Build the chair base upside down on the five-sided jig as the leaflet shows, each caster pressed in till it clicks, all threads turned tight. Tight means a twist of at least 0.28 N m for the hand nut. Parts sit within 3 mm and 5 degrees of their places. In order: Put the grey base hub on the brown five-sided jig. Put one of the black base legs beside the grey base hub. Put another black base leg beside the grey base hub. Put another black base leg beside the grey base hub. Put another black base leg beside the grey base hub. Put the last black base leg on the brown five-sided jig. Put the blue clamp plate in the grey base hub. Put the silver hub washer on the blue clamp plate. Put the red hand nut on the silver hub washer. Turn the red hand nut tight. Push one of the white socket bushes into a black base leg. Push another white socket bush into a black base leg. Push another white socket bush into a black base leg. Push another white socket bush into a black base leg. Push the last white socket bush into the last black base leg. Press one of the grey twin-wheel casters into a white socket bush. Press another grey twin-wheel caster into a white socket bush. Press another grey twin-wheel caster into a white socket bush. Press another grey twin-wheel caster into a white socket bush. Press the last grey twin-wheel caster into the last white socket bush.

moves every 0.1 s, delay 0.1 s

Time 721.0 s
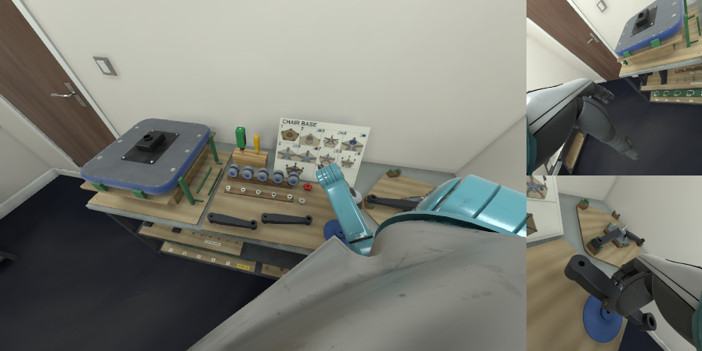C548 R580644339500600500600500490027t514527624i522568625m504568625e567607271 L365588241500600500556500417096t515512623i521394624m504394625e396576161 E466548

R565500486500514500500
R565500486500513499500
R565500486500512499500
R565501485500510499500e526489500
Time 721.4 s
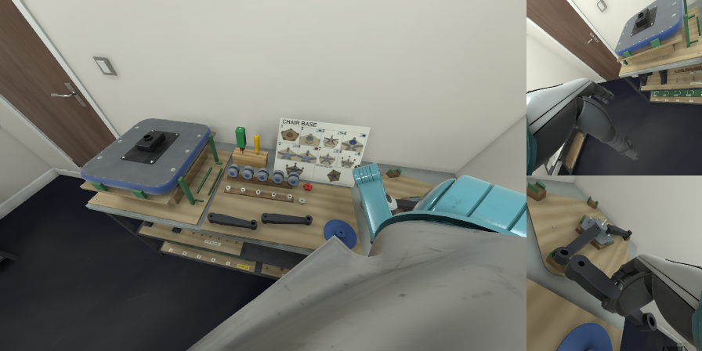C548 R607644333499600500595501470027t514527624i522568625m504568625e575605269 L365588241500600500556500417096t515512623i521394624m504394625e397576161 E466548

R565501486500509499500
R565502486500508499500
R564503486500508500500
R563504486500506500500t504524492
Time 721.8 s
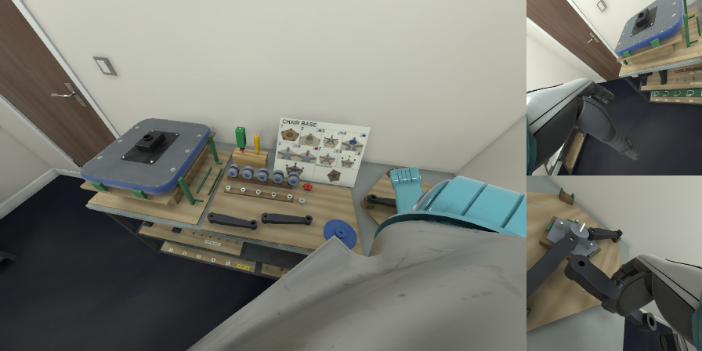C548 R632644328500600500591500458027t514527624i522568625m504568625e585599270 L365588241500600500556500417096t515512623i521394624m504394625e397576161 E466548

R559505487500505499500
R547508490500504499500
R532509493
R515506497
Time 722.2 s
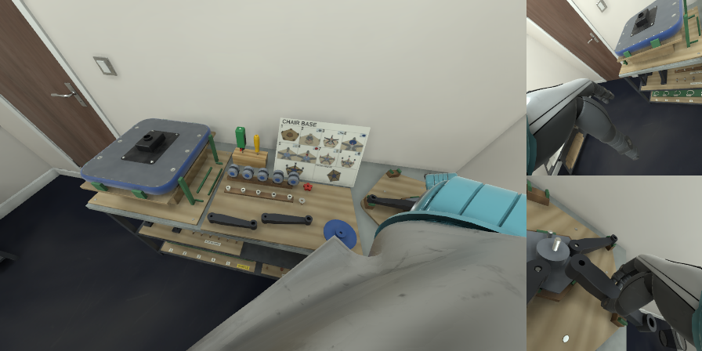C548 R659647322499600500586501449027t515527624i522568625m504568625e595592275 L364588241500600500556500417096t515512623i521394624m504394625e396576161 E466548

hold
R500499500500500499500
hold
R500500500
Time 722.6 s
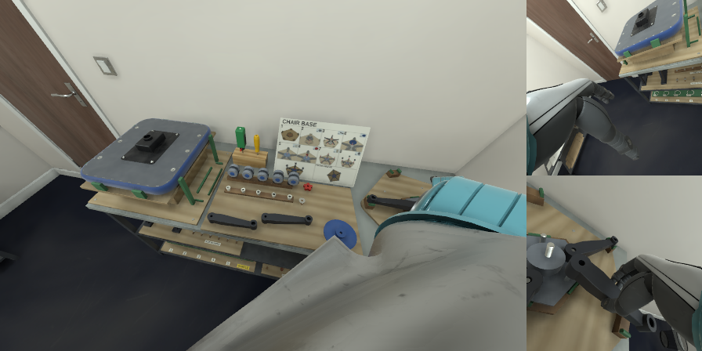C548 R664649321499600500586500449027t515526624i522568625m504568625e596591277 L365588241500600500556500417096t515512623i521394624m504394625e397576161 E466548

R500503502499499499500
R499505503
R500506503499499500500
R500508501
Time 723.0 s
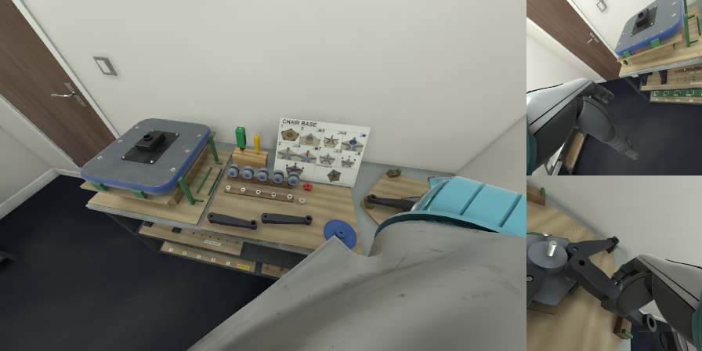C548 R664650322501600499586499450027t515526624i522568625m504568625e596591278 L365588241500600500556500417096t515512623i521394624m504394625e397576161 E466548

R500513500
R499517500
R500517500
R500515500
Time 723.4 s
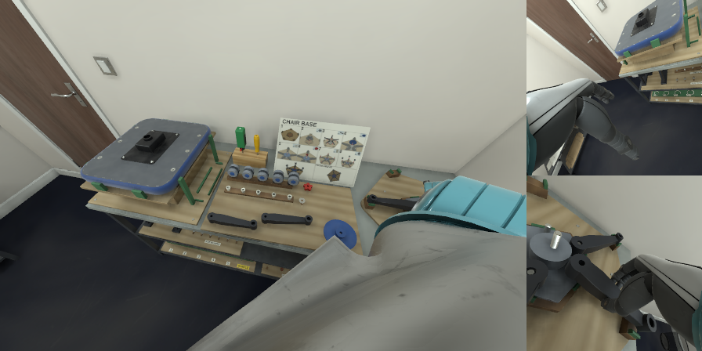C548 R663656322500600498587499450027t516526624i522568625m504568625e595591280 L365588241500600500556500417096t515512623i521394624m504394625e396576161 E466548

R500509500
Rt502524492
hold
hold
hold
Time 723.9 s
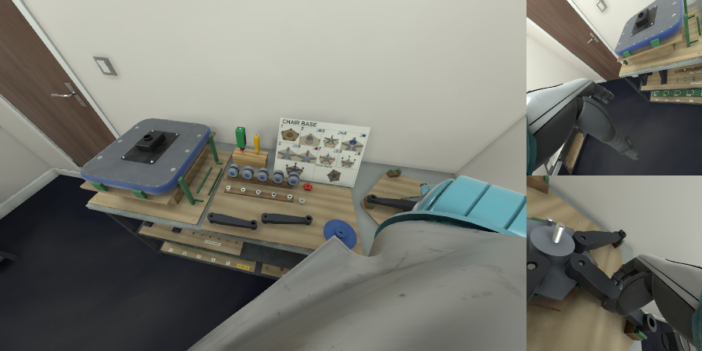C548 R664660322500600498587499450027t515526624i521569625m504569625e595591282 L365588241500600500556500417096t515512623i521394624m504394625e397576161 E466548

Rt501518495i499488497m500494499
Rt500506499i499496499m500498500
Rt500499500i500501500m500501500
Rt500499500
Rt500499500i501502500m500502500
Rt500498500i500502500m500502500
Rt500494500i500506500m500506500
Rt500493500
Rt500495500i500503500
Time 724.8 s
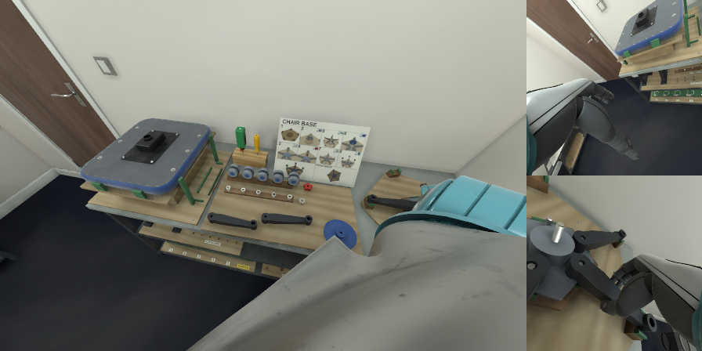C548 R664660322500600498587499450037t515521624i522574625m504573625e595591282 L365588241500600500556500417096t515512623i521394624m504394625e397576161 E466548

hold
R500498500
R500488500
R498478500
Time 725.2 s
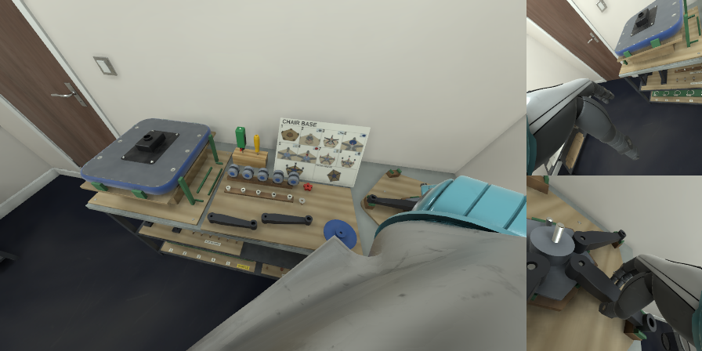C548 R664659322500600498587499450043t515518624i522576625m504576625e595591282 L365588241500600500556500417096t515512623i521394624m504394625e397576161 E466548

R491475501500496500500i499500500e501504481
R480479502500492500500e497508475
R463484505500485500500e489513468
R448488507500479500500e483516464
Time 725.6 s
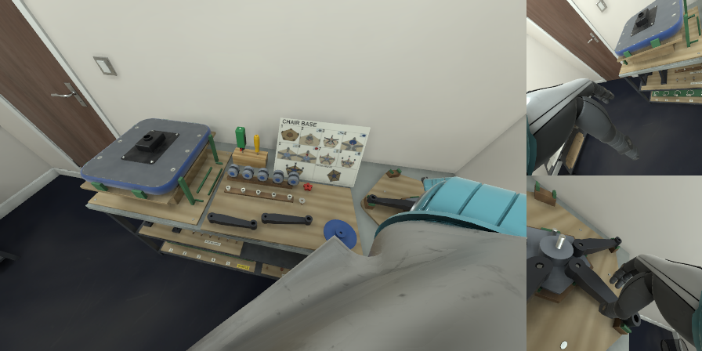C548 R658649323501600499590499457043t515518624i521576625m504576625e595593274 L365588241500600500556500417096t515512623i521394624m504394625e396576161 E466548

R440492508500476500500e482514463
R438495508500475501500
R437498508500474501500
R437499509500474501500
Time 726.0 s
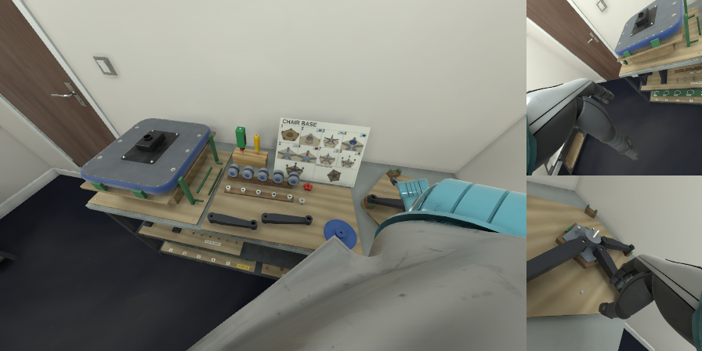C548 R633646326502600499600498491043t515517624i521576625m504576625e588598259 L365588241500600500556500417096t515512623i521394624m504394625e397575161 E466548

R436500509500474501500e490502478
R436500509500474501500e501495482
R437502509500474501500e508492487
R437503509500474501500e505495493
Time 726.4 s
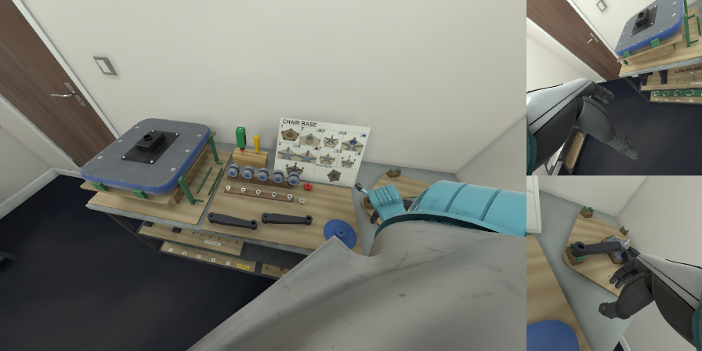C548 R606645329502600499596498529043t515517624i521576625m504576625e584599249 L365588241500600500556500417096t515512623i521394624m504394625e397576161 E466548

R437503509500474501500e500500498
R437503509500474501500e498502501
R437503509500474501500e491506503
R437503508500474501500
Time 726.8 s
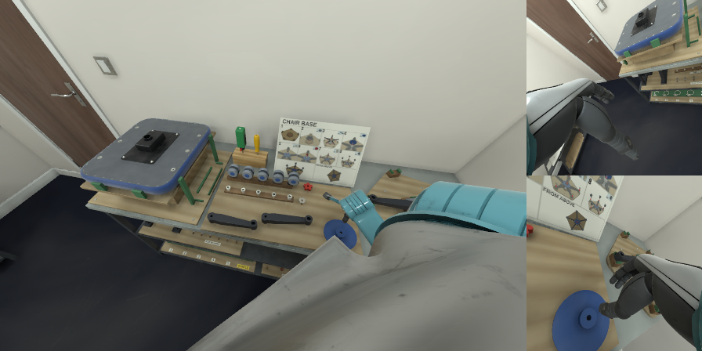C548 R579647333502600500578499562043t515517624i521576625m504576625e585598248 L365588241500600500556500417096t515512623i521394624m504394625e397576161 E466548

R437503509500474501500
R438504509500474501500
R438504509500474501500
R437504508500474501500
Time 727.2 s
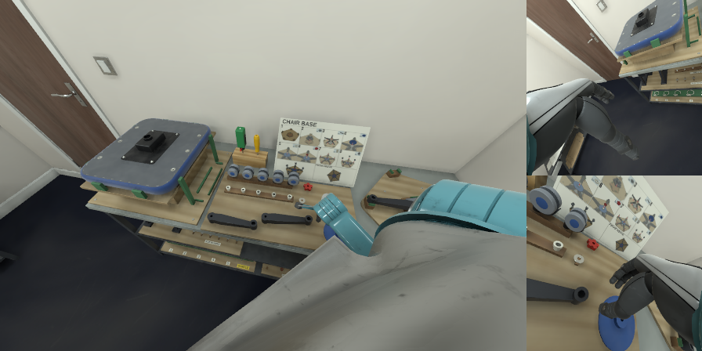C548 R552648337501600500549499587043t515517624i521576625m504576625e580601252 L365588241500600500556500417096t515512623i521394624m504394625e396576161 E466548

R438504508499475500500e490507525
R442504508500476500500e489506527
R454504506500481501500e490505522
R467503504499486501500
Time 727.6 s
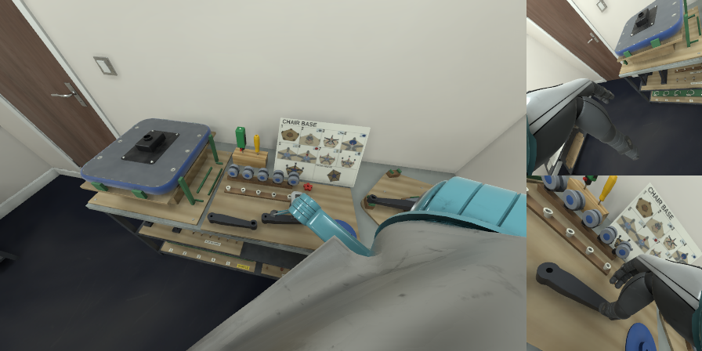C548 R530649340502600500519499598043t515517624i521576625m504576625e576604262 L365588241500600500556500417096t515512623i521394624m504394625e397576161 E466548

R482501502499493501500
R494500501500498501500
hold
hold
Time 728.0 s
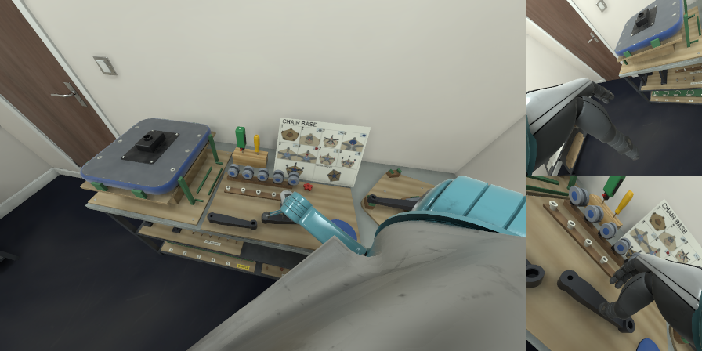C548 R520650341501600500506500600043t515517624i521576625m504576625e573605267 L365587241500600500556500417096t515512623i521394624m504394625e396575161 E466548

hold
hold
R500519499
R500536499
R500538499
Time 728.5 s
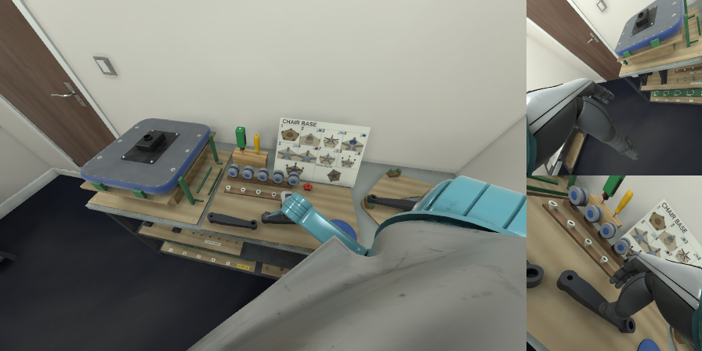C548 R521653341500600500506500600043t515517624i521576625m504576625e573605266 L365587241500600500556500417096t515512623i521394624m504394625e396575161 E466548

R499528500
R499516499
hold
hold
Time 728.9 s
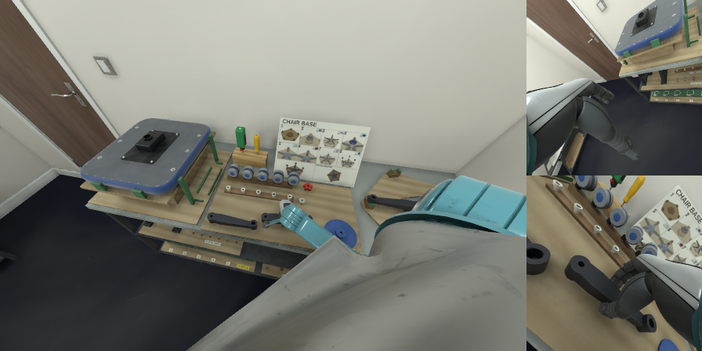C548 R520665341500600500506500600043t515517624i521576625m504576625e570606265 L365587241500600500556500417096t515512623i521394624m504394625e396575161 E466548

hold
Rt500503500i500498500m500498500
Rt500508500i500492500m500492500
Rt500512500i500488500m500488500
Rt500502500i500499500m500499500
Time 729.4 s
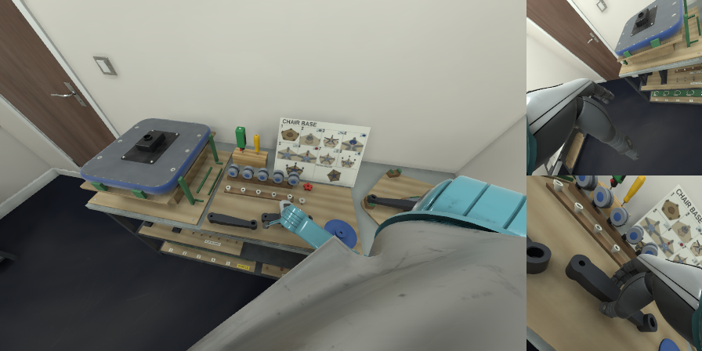C548 R520665340500600500506500600038t515520624i521573625m504573625e571606264 L365587241500600500556500417096t515512623i521394624m504394625e396575161 E466548

Rt501509498i500496499m500499499
Rt502519495i500490497m500497498
R501499501t502524492i500485495m500493497
R501490501500499500500t502522493i500485495
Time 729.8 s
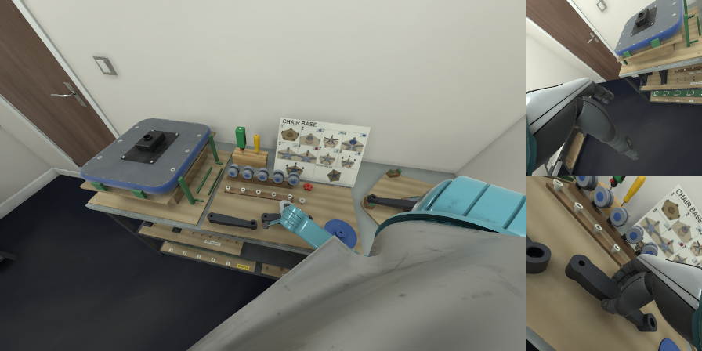C548 R520665340500600500506500600028t515526624i521569625m504570625e571606264 L365587241500600500556500417096t515512623i521394624m504394625e396575161 E466548

R502478502t502523493i499482495m500491498
R508465506500497500500e516493509
R515457511500495500500e525489515
R524456517500492500500
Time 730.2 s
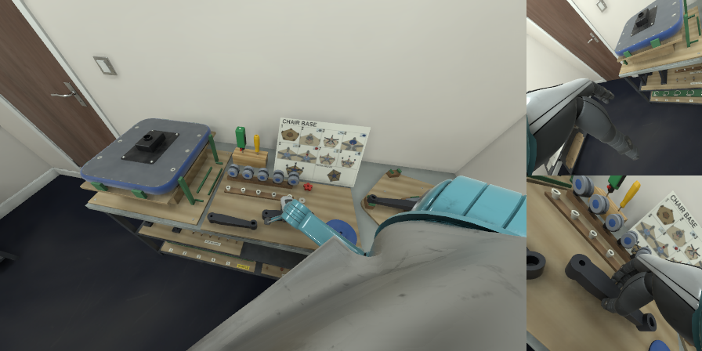C548 R521659341500600500505500600027t515527624i521569625m504569625e574605266 L365587241500600500556500417096t515512623i521394624m504394625e397575161 E466548

R529461520500490500500
R527471519500490500500
R520481515500492500500
R511490508
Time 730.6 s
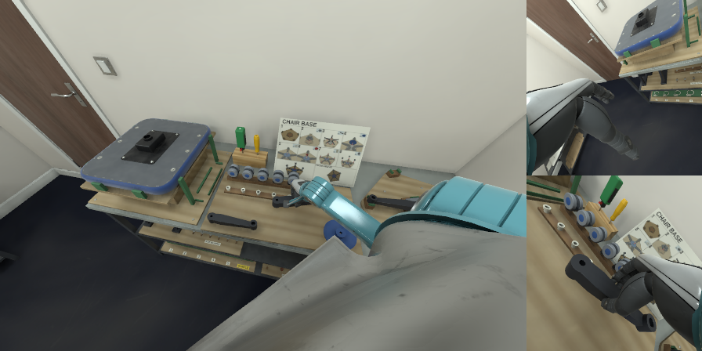C548 R533641349500600500491500600027t515527624i521568625m504568625e588598274 L365588241500600500556500417096t515512623i521394624m504394625e397576161 E466548

hold
R500500500
hold
hold
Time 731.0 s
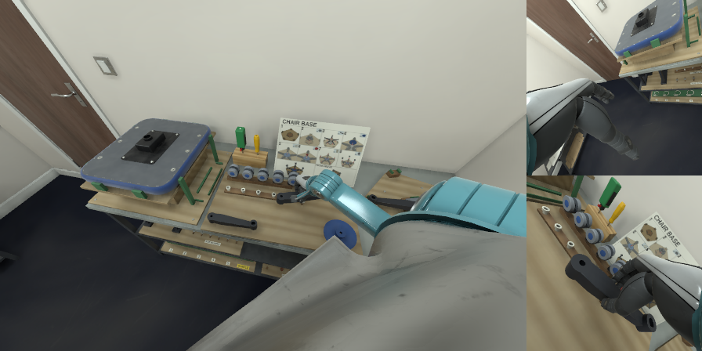C548 R536639351500600500488500599027t515526624i521568625m504568625e591595275 L365588241500600500556500417096t515512623i521394624m504394625e397576161 E466548

hold
B499497499
B496491496
B492482492
B487472488
